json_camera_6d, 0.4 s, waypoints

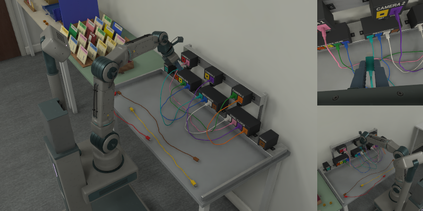R 109 -206 1860, 47 56 68, 41 54 -73, 14. Base. Camera 1279, -2 -79 -62
{"arm": {"position": [0.109, -0.206, 1.860], "rotation": [0.781, -0.624, -0.027, 0.408, 0.543, -0.734], "gripper": 0.014}, "base": [0.000, 0.000, 0.000]}

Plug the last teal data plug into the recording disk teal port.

{"arm": {"position": [0.055, -0.254, 1.994], "rotation": [0.749, -0.662, 0.025, 0.482, 0.517, -0.708], "gripper": 0.000}, "base": [0.000, 0.000, 0.000]}
